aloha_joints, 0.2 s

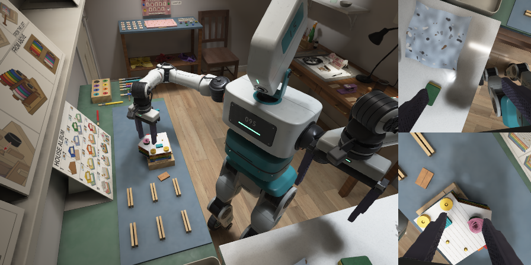R joints 73 78 -59 118 -87 106 21, 362 -377 157, -2 -2 -100, 31 -95 2, 62. L joints 12 135 21 106 -36 103 -153, 287 334 403, 0 0 -100, 0 -100 0, 128. Torso joints 380. Base. Camera 767 374 912, -53 -54 -65, -73 68 3
[0.203, 2.363, 0.363, 1.852, -0.625, 1.792, -2.672, 1.00, 1.270, 1.362, -1.027, 2.064, -1.515, 1.847, 0.374, 0.49, 0.380, 0.000, 0.000, 0.000]

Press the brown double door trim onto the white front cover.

[0.206, 2.356, 0.358, 1.867, -0.630, 1.782, -2.667, 1.00, 1.266, 1.295, -1.030, 2.076, -1.535, 1.881, 0.296, 0.49, 0.384, 0.000, 0.000, 0.000]
